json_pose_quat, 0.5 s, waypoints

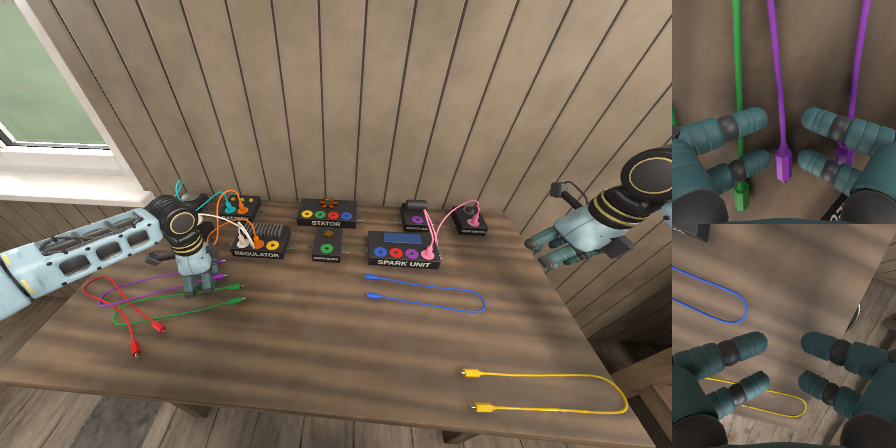R 482 -375 147, 17 6 -98, 34 -94 0, 22, tips 19 -19 109, 19 20 109, -19 19 109, -19 -20 109. L 474 355 -8, 0 3 -100, 95 32 1, 22, tips 19 19 109, 19 -19 109, -19 -18 108, -19 19 108. Base. Camera 134 6 528, 73 6 -68, 8 -100 0
{"right": {"position": [0.482, -0.375, 0.147], "rotation": [0.015, -0.981, -0.173, -0.089], "gripper": 0.022, "thumb": [0.019, -0.019, 0.109], "index": [0.019, 0.020, 0.109], "middle": [-0.019, 0.019, 0.109], "ring": [-0.019, -0.020, 0.109]}, "left": {"position": [0.474, 0.355, -0.008], "rotation": [0.008, -0.582, -0.813, -0.014], "gripper": 0.022, "thumb": [0.019, 0.019, 0.109], "index": [0.019, -0.019, 0.109], "middle": [-0.019, -0.018, 0.108], "ring": [-0.019, 0.019, 0.108]}, "base": [0.000, 0.000, 0.000]}

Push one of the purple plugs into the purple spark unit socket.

{"right": {"position": [0.483, -0.374, 0.147], "middle": [-0.019, 0.020, 0.109], "ring": [-0.019, -0.019, 0.109]}, "left": {"position": [0.474, 0.355, -0.013], "rotation": [0.012, -0.582, -0.813, -0.014], "gripper": 0.007, "thumb": [0.019, 0.010, 0.109], "index": [0.019, -0.012, 0.109], "middle": [-0.019, -0.012, 0.109], "ring": [-0.019, 0.012, 0.109]}}
